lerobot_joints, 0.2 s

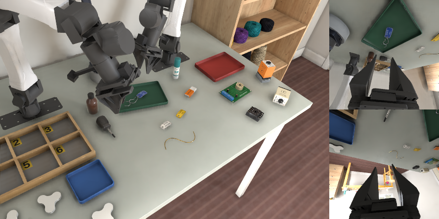R joints 32 -2 96 57 86 -9, 347 -116 178, 38 31 -87, -66 75 -2, 39. L joints 56 -25 127 49 79 -17, 178 87 119, 11 -50 -86, 97 23 -1, 38. Camera 830 -365 710, -53 47 -71, 59 80 8
{"right_j1.pos": 31.9, "right_j2.pos": -2.0, "right_j3.pos": 95.8, "right_j4.pos": 57.0, "right_j5.pos": 86.2, "right_j6.pos": -8.6, "right_grip.pos": 53, "left_j1.pos": 56.4, "left_j2.pos": -25.0, "left_j3.pos": 126.9, "left_j4.pos": 48.9, "left_j5.pos": 79.1, "left_j6.pos": -17.2, "left_grip.pos": 51}

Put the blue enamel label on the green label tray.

{"done": true}
